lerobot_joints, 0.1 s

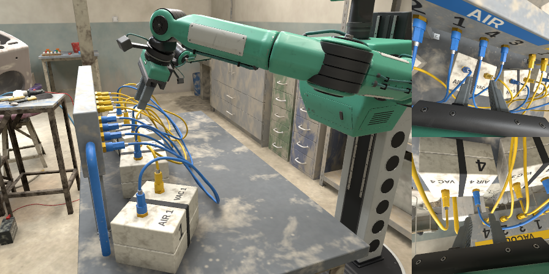R joints 102 72 -99 103 -114 40 34, 712 -419 1009, 81 14 -56, -17 98 0, 31. L joints 102 18 -87 65 -85 73 -129, 782 35 1068, 35 -32 -88, -1 -94 34, 31. Torso joints 534. Base. Camera 892 829 1270, -32 -88 -36, -94 35 -1
{"right_j1.pos": 101.8, "right_j2.pos": 71.7, "right_j3.pos": -99.2, "right_j4.pos": 103.4, "right_j5.pos": -113.9, "right_j6.pos": 40.4, "right_j7.pos": 34.4, "right_grip.pos": 28, "left_j1.pos": 102.4, "left_j2.pos": 18.4, "left_j3.pos": -86.8, "left_j4.pos": 64.9, "left_j5.pos": -84.6, "left_j6.pos": 73.2, "left_j7.pos": -129.0, "left_grip.pos": 28, "t1.pos": 534.5, "forward.pos": 0.0, "left.pos": 0.0, "turn_left.pos": 0.0}

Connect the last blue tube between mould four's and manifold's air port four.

{"right_j1.pos": 108.5, "right_j2.pos": 76.4, "right_j3.pos": -100.8, "right_j4.pos": 109.6, "right_j5.pos": -110.6, "right_j6.pos": 45.0, "right_j7.pos": 33.3, "right_grip.pos": 28, "left_j1.pos": 104.7, "left_j2.pos": 22.4, "left_j3.pos": -86.2, "left_j4.pos": 74.1, "left_j5.pos": -84.2, "left_j6.pos": 74.9, "left_j7.pos": -123.4, "left_grip.pos": 28, "t1.pos": 532.2, "forward.pos": -0.1, "left.pos": 0.0, "turn_left.pos": 0.0}
